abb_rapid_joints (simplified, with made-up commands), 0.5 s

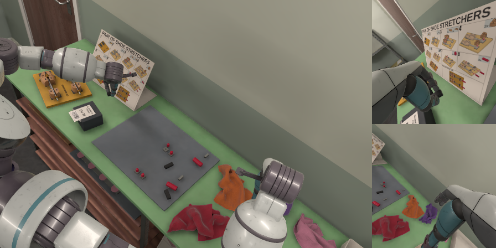R joints 30 67 47 108 75 -111 1, 465 -672 458, 0 0 -100, 100 0 0, 119, tips 21 -14 152, 30 130 154, 6 130 155. L joints 112 33 -102 90 -125 95 -65, 826 187 148, 0 2 -100, -56 -83 -2, 10, tips 21 -41 153, 33 -71 154, 8 -71 154. Torso joints 484. Base. Camera -152 -605 1303, 64 23 -74, 46 -88 13
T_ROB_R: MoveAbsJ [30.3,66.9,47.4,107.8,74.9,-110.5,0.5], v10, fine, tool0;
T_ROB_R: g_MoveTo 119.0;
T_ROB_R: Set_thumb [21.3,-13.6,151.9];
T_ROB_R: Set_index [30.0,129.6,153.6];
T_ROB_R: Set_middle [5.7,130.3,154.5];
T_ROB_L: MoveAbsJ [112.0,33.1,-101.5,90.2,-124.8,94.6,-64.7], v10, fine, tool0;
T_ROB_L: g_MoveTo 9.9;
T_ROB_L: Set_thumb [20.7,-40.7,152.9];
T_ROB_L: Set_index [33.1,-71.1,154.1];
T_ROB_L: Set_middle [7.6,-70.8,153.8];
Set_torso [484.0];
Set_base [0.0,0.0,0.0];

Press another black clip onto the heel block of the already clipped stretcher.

T_ROB_R: MoveAbsJ [30.3,67.0,47.4,107.8,74.9,-110.6,0.5], v10, fine, tool0;
T_ROB_L: MoveAbsJ [113.2,44.1,-102.2,91.9,-126.6,89.9,-72.1], v300, fine, tool0;
T_ROB_L: g_MoveTo 0.0;
T_ROB_L: Set_thumb [23.7,-74.7,138.9];
T_ROB_L: Set_index [30.5,-54.8,147.3];
T_ROB_L: Set_middle [7.6,-55.7,146.0];
Set_base [-0.1,0.0,0.0];
